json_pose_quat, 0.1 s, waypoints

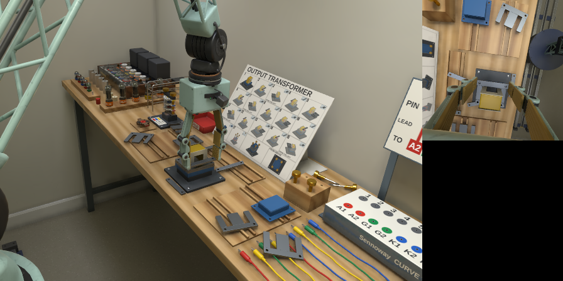R 652 305 91, 0 0 -100, -100 0 0, 95. Camera 104 -513 639, 52 73 -45, 83 -56 5
{"arm": {"position": [0.652, 0.305, 0.091], "rotation": [0.000, -0.706, 0.708, 0.000], "gripper": 0.095}}

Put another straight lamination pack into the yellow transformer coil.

{"arm": {"position": [0.650, 0.313, 0.081], "rotation": [0.001, -0.704, 0.711, 0.000], "gripper": 0.090}}
